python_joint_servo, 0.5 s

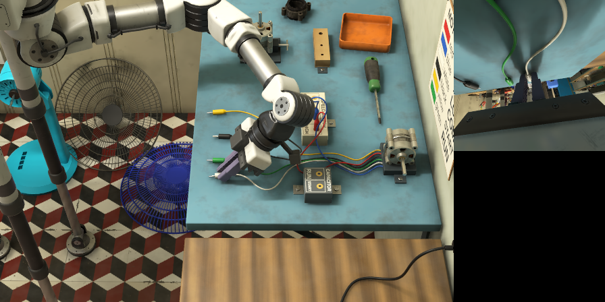R joints -22 89 93 86 53 100 107, 630 -223 16, -64 -6 -76, 10 -100 0, 10. Torso joints 535. Camera 684 -1260 1238, -3 67 -74, 100 0 -4
arm.servo_j([-0.380, 1.545, 1.618, 1.508, 0.930, 1.753, 1.869])
arm.gripper.move(0.010)
torso.move(0.535)

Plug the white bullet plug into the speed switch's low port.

arm.servo_j([-0.439, 1.698, 1.569, 1.651, 1.016, 1.688, 1.835])
arm.gripper.move(0.000)
